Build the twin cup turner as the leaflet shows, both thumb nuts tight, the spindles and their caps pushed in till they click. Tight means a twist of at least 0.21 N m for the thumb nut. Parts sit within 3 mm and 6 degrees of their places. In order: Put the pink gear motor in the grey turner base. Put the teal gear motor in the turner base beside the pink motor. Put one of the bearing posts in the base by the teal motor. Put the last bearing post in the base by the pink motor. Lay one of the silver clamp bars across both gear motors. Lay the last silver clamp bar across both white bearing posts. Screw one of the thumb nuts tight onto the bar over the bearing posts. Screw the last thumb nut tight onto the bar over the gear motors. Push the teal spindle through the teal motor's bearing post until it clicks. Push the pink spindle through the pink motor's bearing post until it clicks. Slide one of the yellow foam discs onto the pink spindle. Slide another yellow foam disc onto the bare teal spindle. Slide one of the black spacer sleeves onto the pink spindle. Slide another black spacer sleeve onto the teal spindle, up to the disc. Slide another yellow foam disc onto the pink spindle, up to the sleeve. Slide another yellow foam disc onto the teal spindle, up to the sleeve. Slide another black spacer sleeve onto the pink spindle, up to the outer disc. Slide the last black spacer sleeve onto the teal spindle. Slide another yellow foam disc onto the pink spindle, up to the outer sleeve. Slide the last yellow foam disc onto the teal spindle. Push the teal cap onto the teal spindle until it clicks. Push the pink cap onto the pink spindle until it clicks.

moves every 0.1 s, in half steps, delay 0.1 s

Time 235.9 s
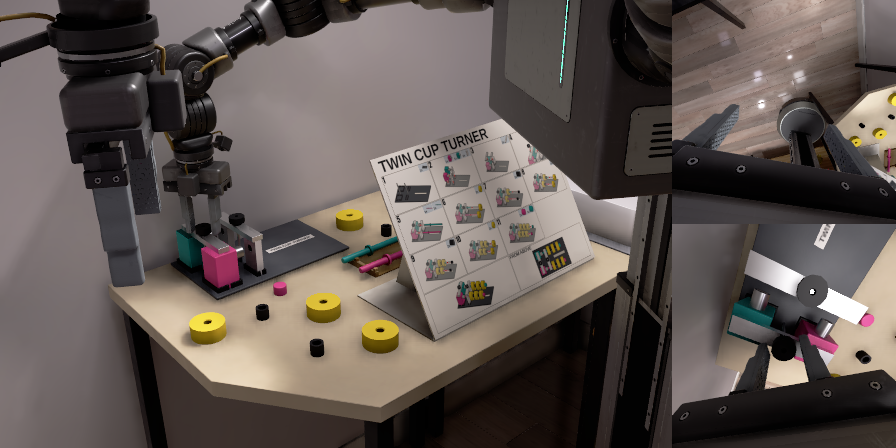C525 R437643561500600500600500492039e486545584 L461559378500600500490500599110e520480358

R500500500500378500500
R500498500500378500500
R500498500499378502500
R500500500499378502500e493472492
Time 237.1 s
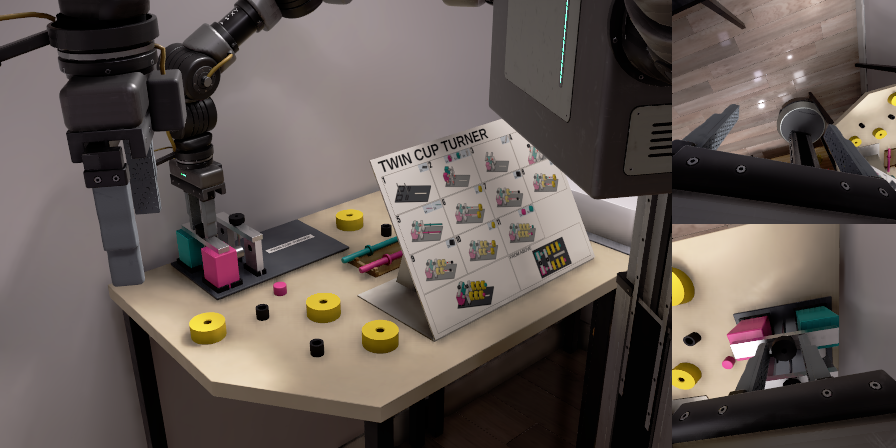C525 R438643561500600500421500561039e484537581 L461559378500600500490500599110e520480358

R500500500500378500500e502502501
R500500500500378500500
R500500500500386500500
R500498500500424500500
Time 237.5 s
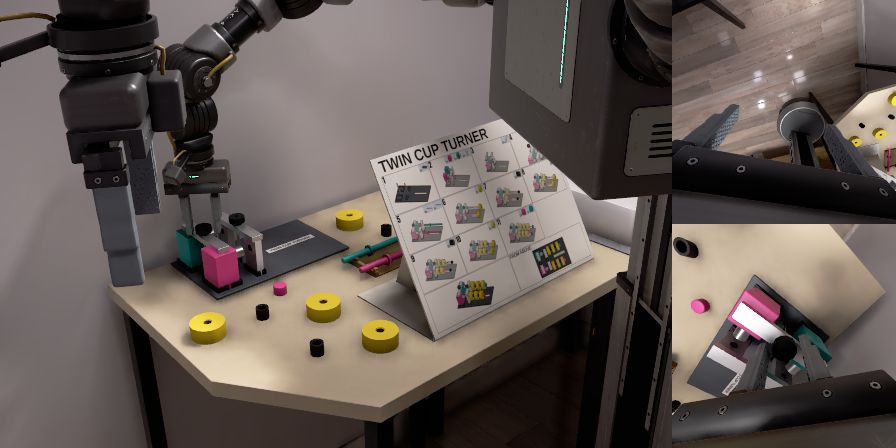C525 R437643561500600500402500482039e483536581 L461559378500600500490500599110e520480358

hold
hold
hold
R500500500500548500461
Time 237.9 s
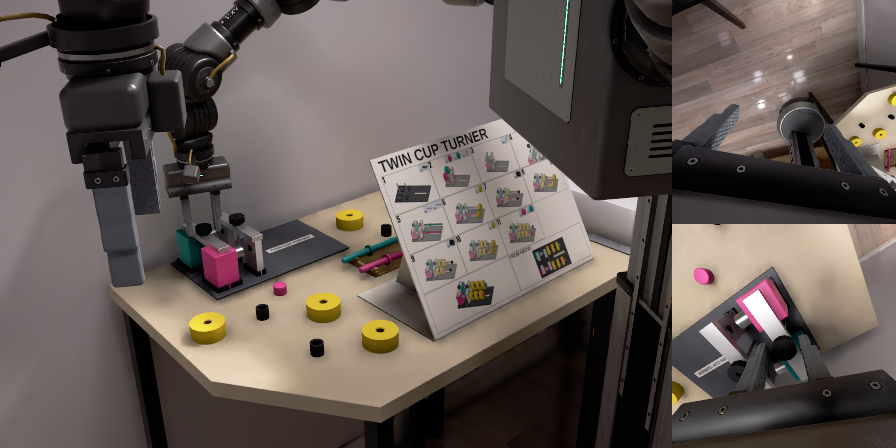C525 R437643561500600500405500469039e483535580 L461559378500600500490500599110e520480358

R500500500500596500500
R500500500500622500500
R500500500500624500500
R500500500500624500500
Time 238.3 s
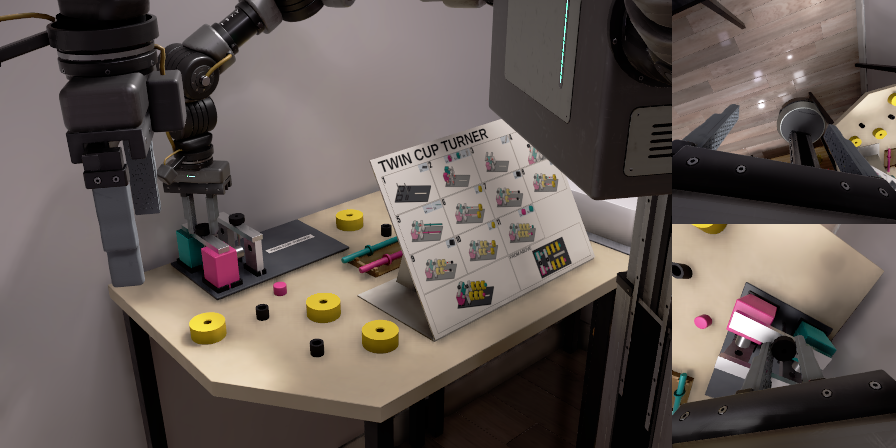C525 R437643561500600500409500542028e484539582 L461559378500600500490500599110e520480358

R500500500500624500500
R500500500500622500500
R500500500500624500500
R501500498500622500500
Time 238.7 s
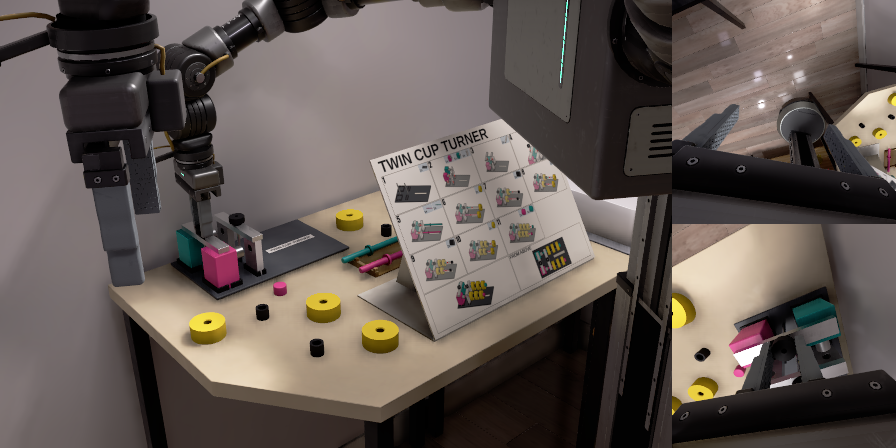C525 R437643561500600500472500596028e486545584 L461559378500600500490500599110e520480358

R501500498500624500500e505516504
R501500498500624500500
R501500498500624500500
R501500498500622500500
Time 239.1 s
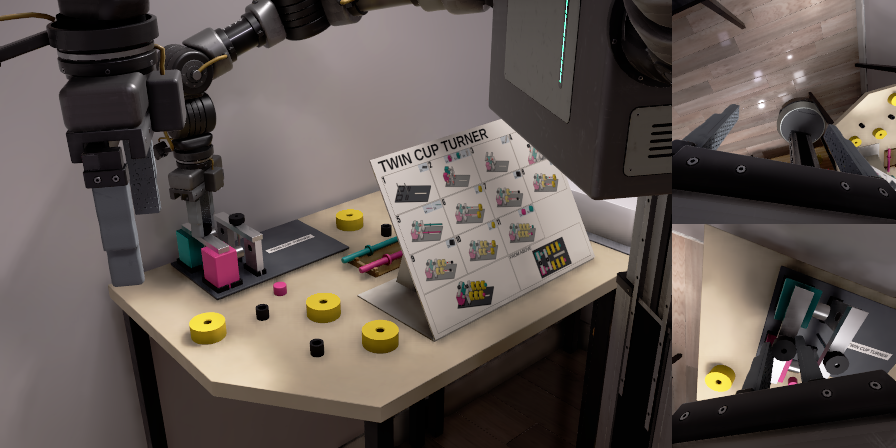C525 R437643561500600500555500583028e487548585 L461559378500600500490500599110e520480358

R501500498500622500500
R501500498500624500500
R501500498500626500500e503514500
R501500498500626500500e503506500
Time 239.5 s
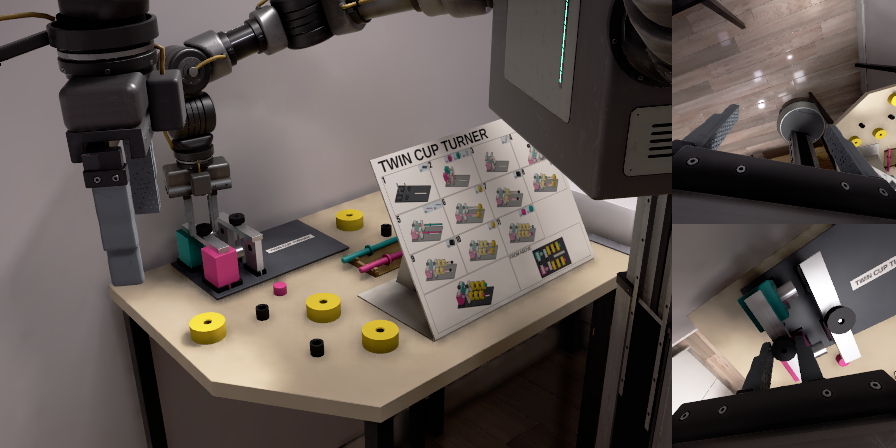C525 R437643561500600500599500512028e488552585 L461559378500600500490500599110e520480358

R501500498500622500500e498500499
R501500498500624500500e498500499
R501500498500624500500e500500500
R501500498500624500500e500500500
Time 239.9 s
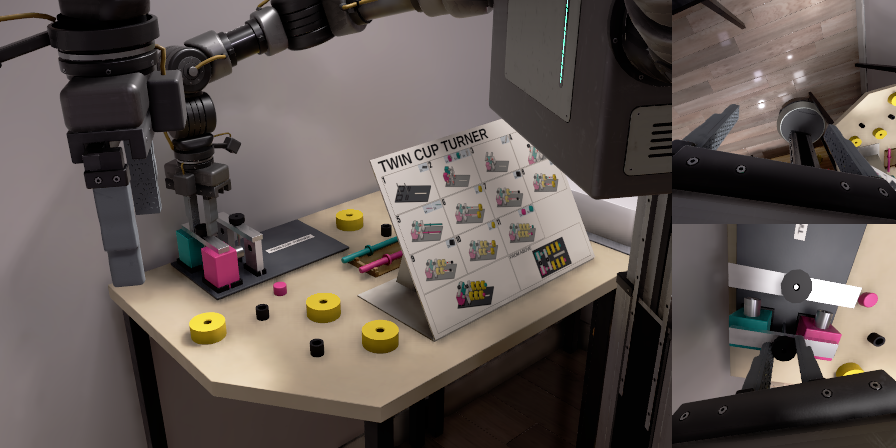C525 R437643561500600500574500432028e488552585 L461559378500600500490500599110e520480358

R500500500500624500500e498500499
R500500500500624500500
R500500500500624500500e498498499
R500500500500626500500
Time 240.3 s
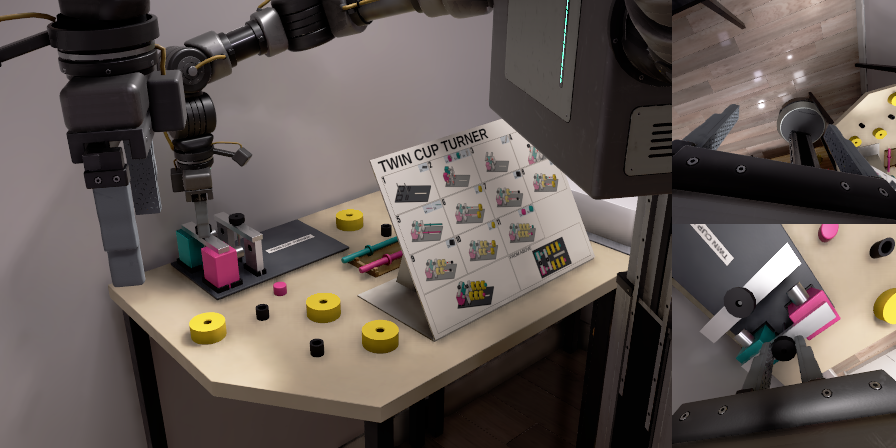C525 R438643561500600500496500400028e488553585 L461559378500600500490500599110e520480358

R500500500500616500500
R500500500500578500500
hold
hold
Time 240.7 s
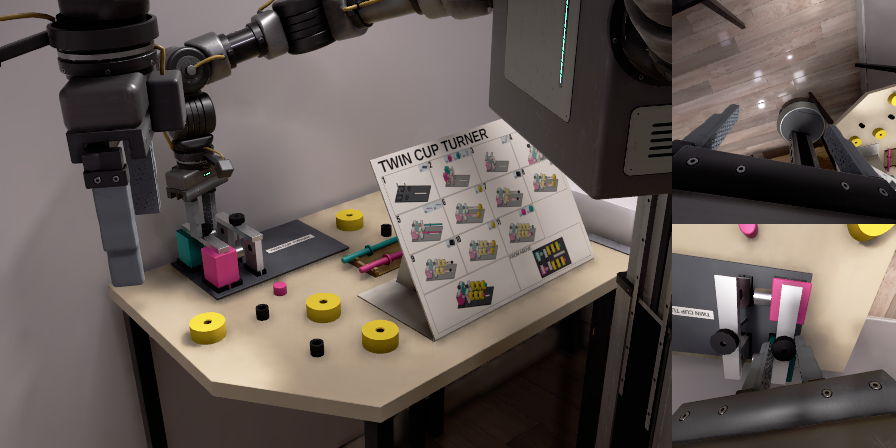C525 R437643561500600500444500417028e489555585 L461559378500600500490500599110e520480358

hold
R500500500500492500510
R500500500500478500500
R500500500500440500500e497486500
